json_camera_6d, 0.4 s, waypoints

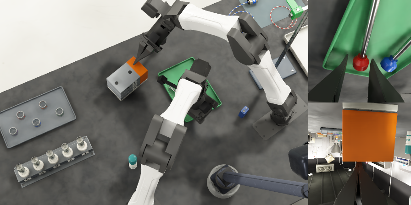R -61 -132 1685, -64 77 7, 77 64 2, 0. L 127 8 1708, 28 40 87, 68 -72 12, 38. Camera 1620, 3 -35 -94
{"right": {"position": [-0.061, -0.132, 1.685], "rotation": [0.028, -0.064, 0.998, 0.771, 0.637, 0.019], "gripper": 0.000}, "left": {"position": [0.127, 0.008, 1.708], "rotation": [-0.679, -0.561, 0.473, 0.680, -0.723, 0.118], "gripper": 0.038}}

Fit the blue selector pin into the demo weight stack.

{"right": {"position": [-0.061, -0.132, 1.685], "rotation": [0.028, -0.064, 0.998, 0.771, 0.636, 0.020], "gripper": 0.000}, "left": {"position": [0.129, -0.011, 1.675], "rotation": [-0.656, -0.578, 0.486, 0.685, -0.726, 0.061], "gripper": 0.038}}
